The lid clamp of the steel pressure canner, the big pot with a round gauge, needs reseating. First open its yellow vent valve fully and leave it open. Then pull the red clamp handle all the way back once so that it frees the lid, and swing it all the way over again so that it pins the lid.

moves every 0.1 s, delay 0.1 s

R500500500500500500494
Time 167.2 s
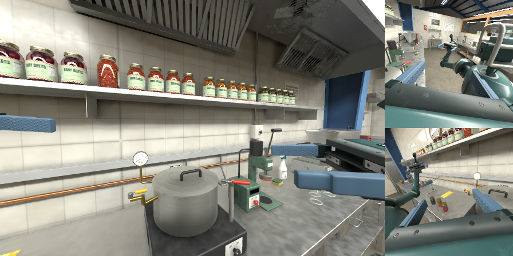C503 R535519303406507534534493594110e600584308 L447504285599507509508510401110e381569251

R498500502
R495500504500500500487
R486502511500499499500
R476504520501499497494
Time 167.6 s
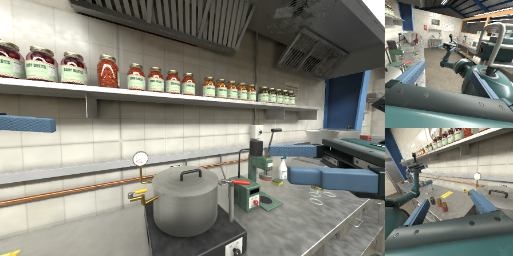C503 R534519304406507534534493594097e600584308 L447504285599507509508510401110e381569251

R468506528502498494500
R463508532502497491494
R462510533503496489500
R462512532504496488493
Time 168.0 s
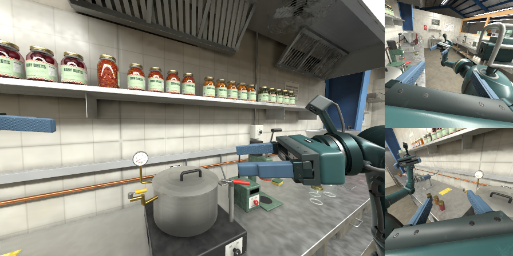C503 R517522317406519529527486595085e605577306 L447504285599507509508510401110e381569251

R468512528503497490500e523456486
R478509523502498493500e517462488
R485507518502498494500e500479504
R486506516502498494500
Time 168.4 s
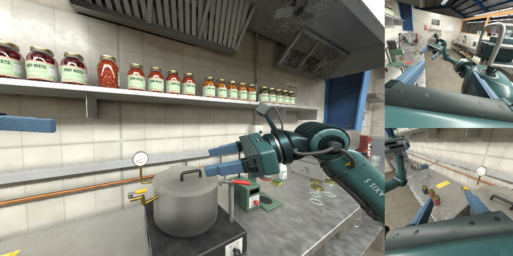C503 R506526327408530525520480596078e610562304 L447504285599507509508511401110e381569251

R482507517502498493494
R474512523502496490500
R467516529503495487494
R463518532504494484500
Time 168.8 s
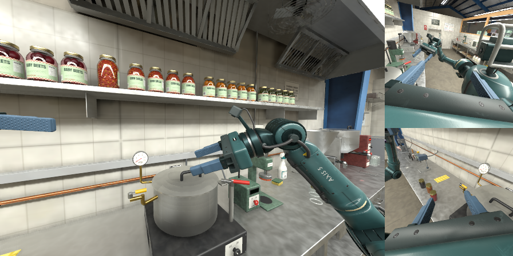C503 R498530335411540521512475596068e600563315 L447504285599507509508511401110e381569251

R463519532505494484493
R465519531505494484500
R466520532504494484494
R466520532504494483500
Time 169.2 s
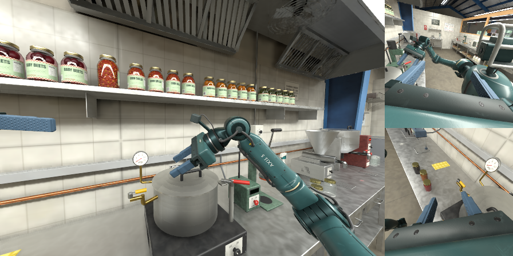C503 R482538348421559517496467594055e579561328 L447504285599507509508510401110e381569251

R466521532505494483494
R467522531505494484500
R468523531505494484494
R468524531504494485500
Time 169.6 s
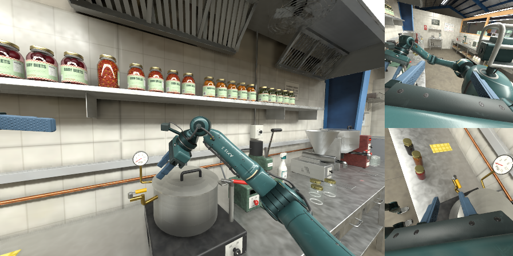C503 R467547361436576514478465591043e559555334 L447504285599507509508510401110e381569251

R469525530504495486500
R472525526504496487500
R476524521504496490500
R482520515502498494500
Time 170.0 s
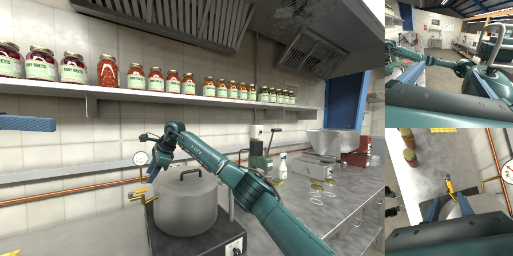C503 R454558372452587513463466587041e540549334 L447504285599507509508510401110e381569251

R488516510501499497500
R494510505
R497506502501500500500
hold
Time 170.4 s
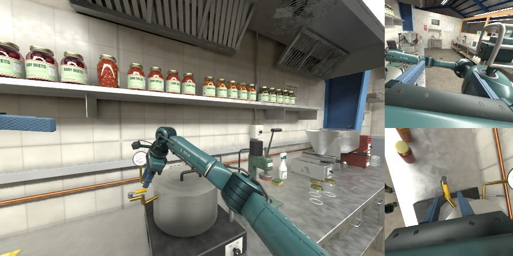C503 R449564375456589514460467585041e532548332 L447504285599507509508510401110e381569251

hold
hold
R498504500500499500500
R495509499
R491513498500498500500
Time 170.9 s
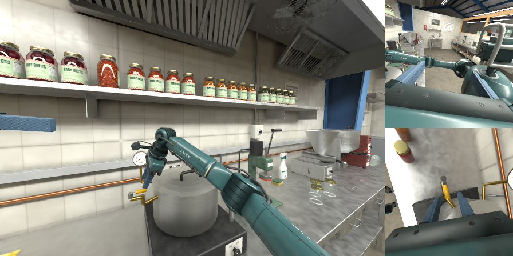C503 R448565376456589514459466585041e531549332 L447504285599507509508510401110e381569251

R490515498501498500500
R490516499
R491515499500499500489
R494511499
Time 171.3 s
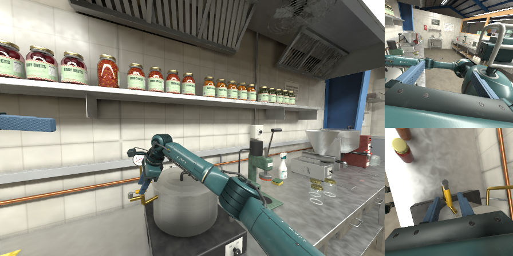C503 R444572375456589514457466584040e529552332 L447504285599507509508510401110e381569251

R496507500
hold
hold
hold
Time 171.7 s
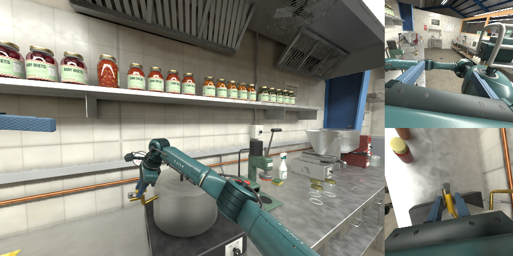C503 R443574375456589513457466584030e528553332 L447504285599507509508510401110e381569251

R501500500500500500470
hold
hold
hold
hold
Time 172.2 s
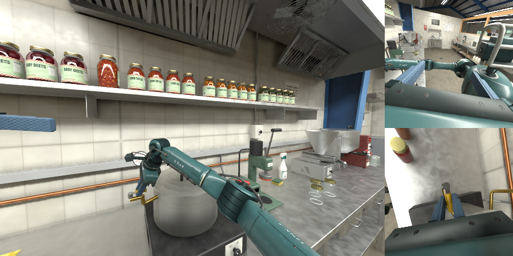C503 R443574375455589513457466584015e529553332 L447504285599507509508510401110e381569251

hold
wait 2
R500500499500503500500
R501500498499506500500
R501500497498512500500
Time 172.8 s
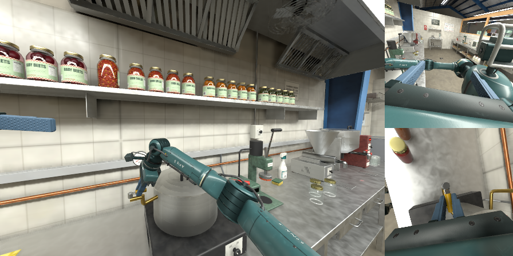C503 R443574375456589514459466585015e529553332 L447504285599507509508510401110e381569251

R501500496497516501500
R501500495497518502500
R501500495497519502500
R501500494496519502500
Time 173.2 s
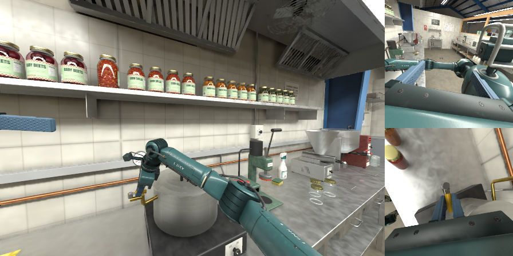C503 R444574373459589521477467592015e530554332 L447504285599507509508510401110e381569251

R500500494496519503500
R500500494496519503500
R500500494497519503500
R499500495497518503500
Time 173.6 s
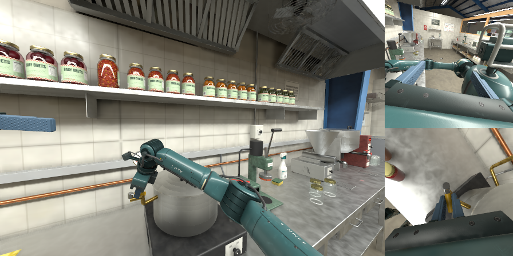C503 R444574371464589529505471596015e531554332 L447504285599507509508510401110e381569251

R499500495497518503500
R499500495497519503500
R498500495497519503500
R498500495497519504500
